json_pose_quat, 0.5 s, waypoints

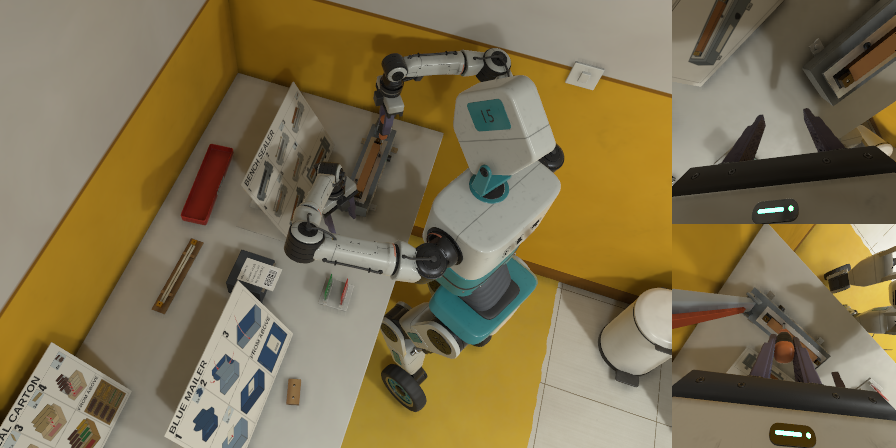R 497 -86 227, 0 0 -100, -88 48 0, 29. L 390 187 77, -15 -11 -98, -5 -99 11, 72. Base. Camera -275 925 1788, 34 -36 -87, -68 -73 4
{"right": {"position": [0.497, -0.086, 0.227], "rotation": [0.001, 0.511, -0.860, 0.000], "gripper": 0.029}, "left": {"position": [0.390, 0.187, 0.077], "rotation": [0.055, 0.995, -0.028, -0.075], "gripper": 0.072}, "base": [0.000, 0.000, 0.000]}

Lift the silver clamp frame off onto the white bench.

{"right": {"position": [0.497, -0.086, 0.226], "rotation": [0.000, 0.877, -0.480, 0.001], "gripper": 0.000}, "left": {"gripper": 0.071}}
